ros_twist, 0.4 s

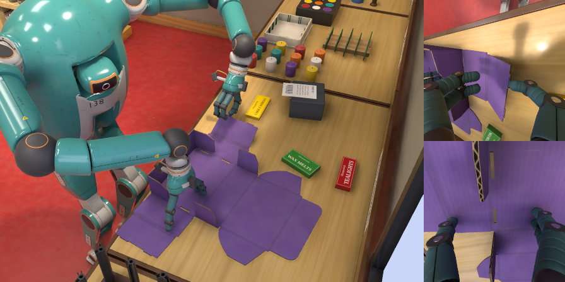R 531 -117 17, 6 1 -100, -5 100 0, 126, tips 0 -75 145, 12 73 147, -12 74 146. L 434 226 53, 2 -43 -90, -4 90 -43, 44, tips 0 31 129, 12 -30 131, -12 -30 131. Base. Camera 1012 -659 933, -43 59 -68, 82 58 -1

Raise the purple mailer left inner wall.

right_twist: {linear: {x: 0.000, y: 0.000, z: 0.000}, angular: {x: 0.00, y: 0.00, z: 0.00}}
right_gripper: {position: 0.126}
right_thumb: {thumb_x: 0.000, thumb_y: 0.003, thumb_z: 0.002}
right_index: {index_x: 0.000, index_y: 0.003, index_z: 0.000}
right_middle: {middle_x: 0.000, middle_y: 0.000, middle_z: 0.000}
left_twist: {linear: {x: -0.001, y: 0.008, z: -0.001}, angular: {x: 0.00, y: 0.00, z: 0.00}}
left_gripper: {position: 0.044}
left_thumb: {thumb_x: 0.000, thumb_y: 0.000, thumb_z: 0.001}
left_index: {index_x: 0.000, index_y: 0.000, index_z: 0.000}
left_middle: {middle_x: 0.000, middle_y: 0.000, middle_z: 0.000}
cmd_vel: {linear: {x: 0.000, y: 0.000}, angular: {z: 0.000}}
